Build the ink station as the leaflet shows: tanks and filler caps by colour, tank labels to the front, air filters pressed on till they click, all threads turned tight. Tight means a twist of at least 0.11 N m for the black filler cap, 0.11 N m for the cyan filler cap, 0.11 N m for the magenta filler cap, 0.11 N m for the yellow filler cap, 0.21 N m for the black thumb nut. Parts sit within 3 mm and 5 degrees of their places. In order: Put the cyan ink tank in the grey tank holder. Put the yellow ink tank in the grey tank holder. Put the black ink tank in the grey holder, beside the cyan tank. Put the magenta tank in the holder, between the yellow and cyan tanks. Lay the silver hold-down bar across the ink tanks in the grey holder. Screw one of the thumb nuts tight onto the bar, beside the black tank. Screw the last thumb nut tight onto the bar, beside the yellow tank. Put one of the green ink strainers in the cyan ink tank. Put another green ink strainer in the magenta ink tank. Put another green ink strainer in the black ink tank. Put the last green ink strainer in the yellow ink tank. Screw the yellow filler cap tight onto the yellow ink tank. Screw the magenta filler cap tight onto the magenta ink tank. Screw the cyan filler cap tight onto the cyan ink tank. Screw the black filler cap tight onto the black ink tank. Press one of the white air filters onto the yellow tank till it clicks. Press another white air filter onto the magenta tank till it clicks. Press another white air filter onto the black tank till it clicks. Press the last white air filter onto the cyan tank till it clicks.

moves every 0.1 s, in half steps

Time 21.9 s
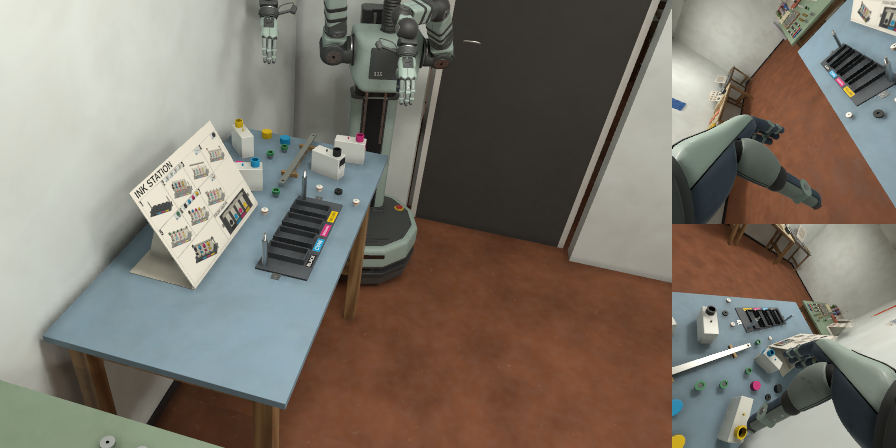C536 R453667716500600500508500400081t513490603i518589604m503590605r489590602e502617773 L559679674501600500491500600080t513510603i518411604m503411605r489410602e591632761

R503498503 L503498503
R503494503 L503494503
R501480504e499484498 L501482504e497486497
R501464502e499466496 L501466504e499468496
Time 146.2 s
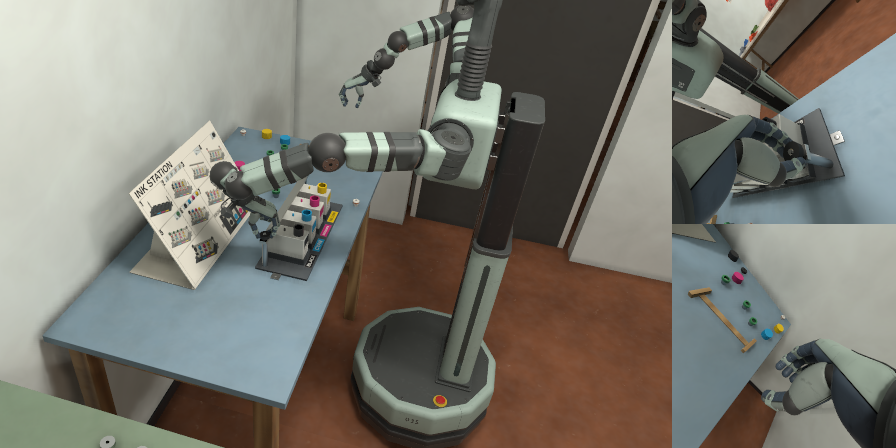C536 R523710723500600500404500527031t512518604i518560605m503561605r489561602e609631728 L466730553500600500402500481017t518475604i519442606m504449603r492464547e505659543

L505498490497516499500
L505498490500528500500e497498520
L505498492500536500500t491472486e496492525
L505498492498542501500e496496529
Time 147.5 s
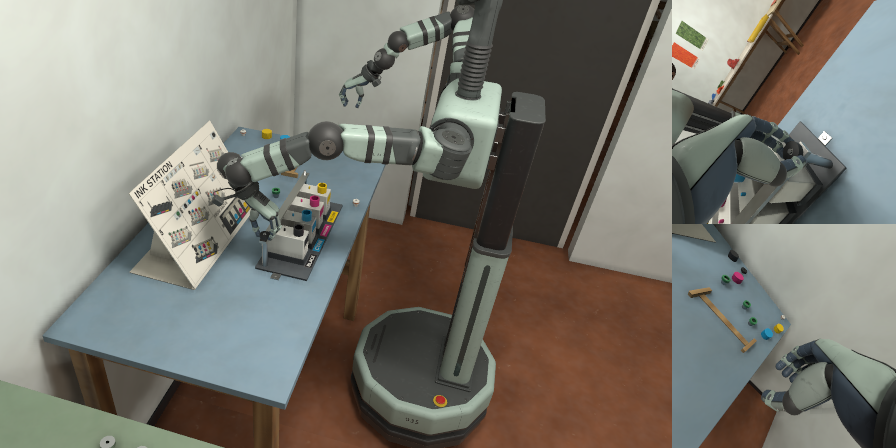C536 R523710723500600500404500527031t512518604i518560605m503561605r489561602e609631728 L466730553501600500404501529015t521474603i520442606m503450604r492464546e503657553

Lt499500500i499500500m499500500
L502500489t499501500i499499500m500499500
Lt498501500i500499500m500498500
Lt498501500i500499500
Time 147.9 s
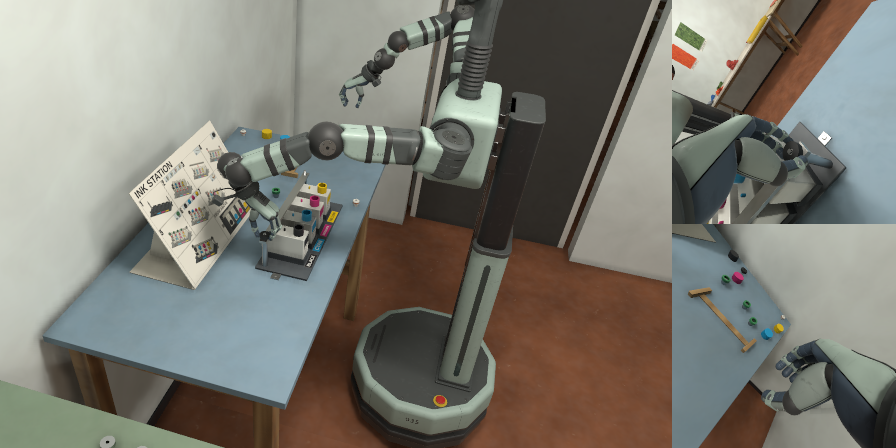C536 R523710723500600500404500527031t512518604i518560605m503561605r489561602e609631728 L466730553500600500405500530019t522477603i520440606m502449603r492464546e503658554

Lt498502500i500499500m501497500
Lt497506500i500495499m500491501r500501501
Lt493511500i500492499m501485501r500501504
Lt494508501i500494500m503482502
Lt495505501i500498500m503489501r500501504
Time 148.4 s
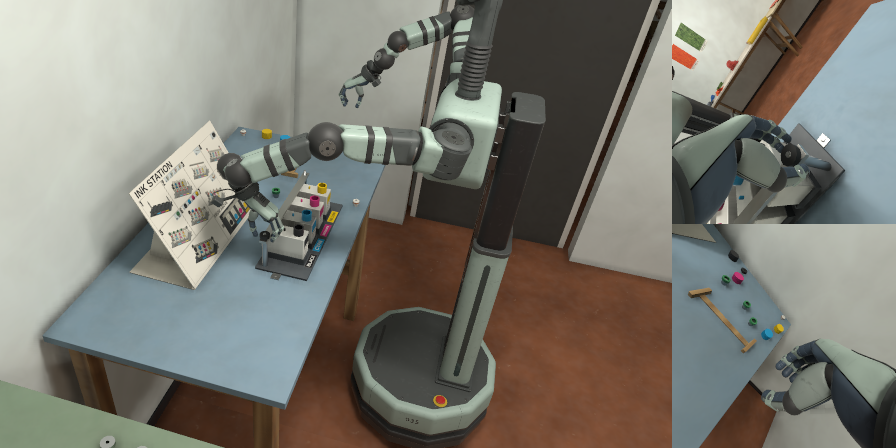C536 R523709723500600500404500527031t512518604i518560605m503561605r489561602e609631728 L466730551500600499405501530037t516485604i520433605m503436605r492465549e503658553

Lt497501501i500502500m502498501r500501505
Lm500503500
Lm500503500r500501504
L505498502
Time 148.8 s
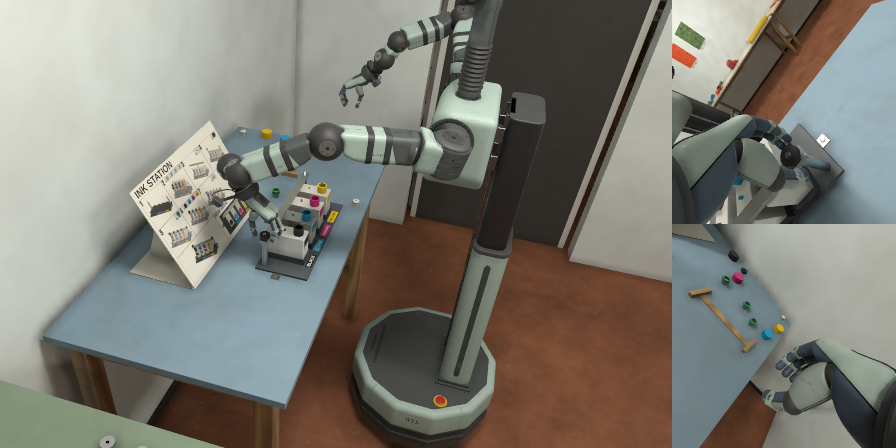C536 R523710723500600500404500527031t512518604i518560605m503561605r489561602e609631728 L466730551500600499405500530039t513486605i520435605m505435605r492466554e503658553

hold
hold
hold
Ri500502500
Rt500494501i500509502m500505501r500495498
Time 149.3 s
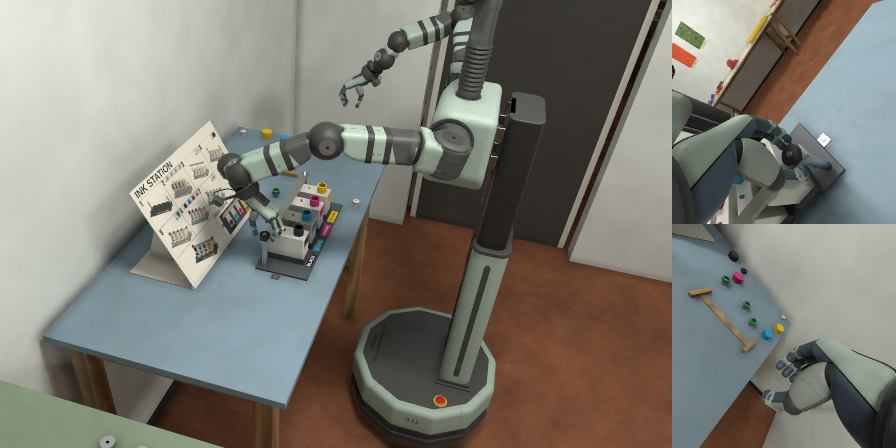C536 R523710723500600500404500527031t512518604i518561605m503561605r489561602e609631728 L467730552500600499405500530038t513486605i520435605m505435605r492466556e503657554

Rt500484502i501517502m501514502r501484489
Rt500476500i502524499m502523501r502474472
Rt500478498m502524499r502478461
Ri501512497r501489466
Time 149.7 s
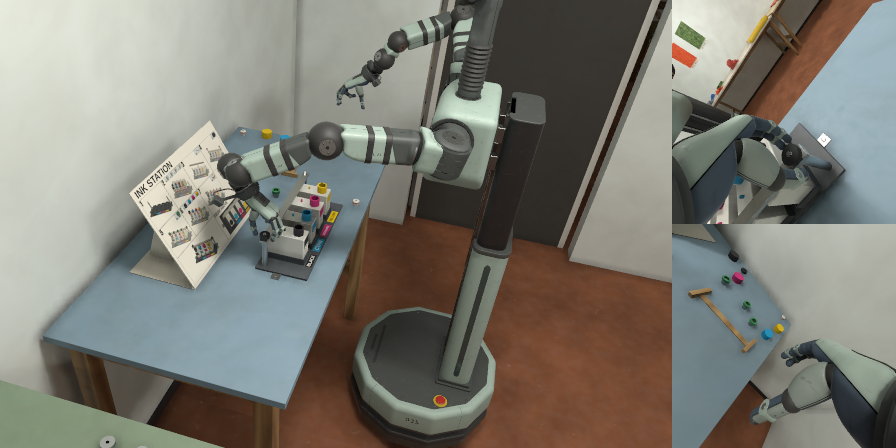C536 R523710723500600500404500527079t512494605i520585605m505585606r491534569e609631728 L467730552500600499405500530038t513486605i520435605m505435605r492466556e503657554

Rr501498483
Rr500499494
Rr500500497
R502494499 L504494499
